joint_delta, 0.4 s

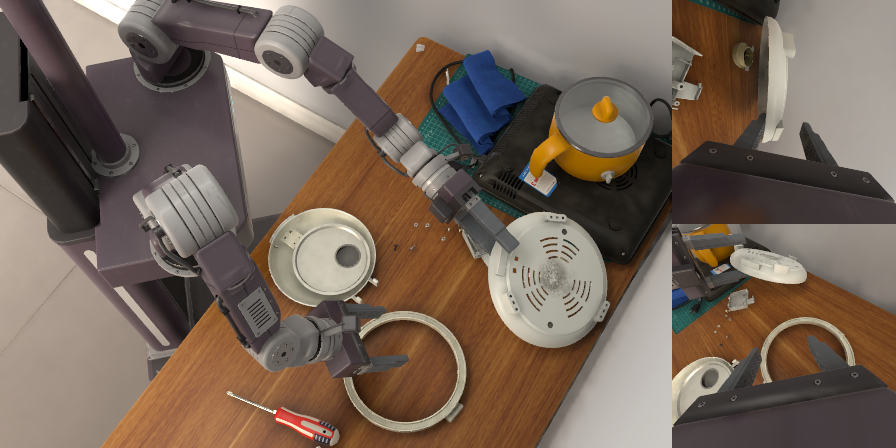R joints 66 27 133 81 42 29, 347 -406 867, 67 14 -73, 21 -98 0, 80. L joints -36 68 72 145 40 113, 569 -304 891, 51 -83 -24, 13 -20 97, 57. Torso joints 580. Camera 284 -833 2165, 1 45 -89, 98 -18 -8

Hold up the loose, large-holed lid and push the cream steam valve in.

L491490449519483509539
